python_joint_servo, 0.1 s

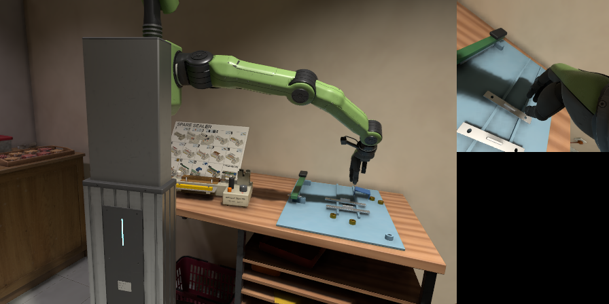R joints -53 83 38 48 90, 228 -742 936, 0 2 -100, 99 -13 -1, 16, tips 15 31 124, 23 62 126, 6 62 125, -10 40 66. Torso joints 775. Base. Camera -893 -460 1235, 96 19 -20, 20 -98 4
arm.servo_j([-0.926, 1.452, 0.662, 0.845, 1.571])
arm.gripper.move(0.016)
arm.move_thumb(0.015, 0.031, 0.124)
arm.move_index(0.023, 0.062, 0.126)
arm.move_middle(0.006, 0.062, 0.125)
arm.move_ring(-0.010, 0.040, 0.066)
torso.move(0.775)
base.move(0.000, 0.000, 0.000)

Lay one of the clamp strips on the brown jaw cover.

arm.servo_j([-0.926, 1.454, 0.656, 0.855, 1.573])
arm.move_thumb(0.015, 0.031, 0.125)
arm.move_middle(0.006, 0.063, 0.125)
arm.move_ring(-0.010, 0.041, 0.066)
torso.move(0.746)
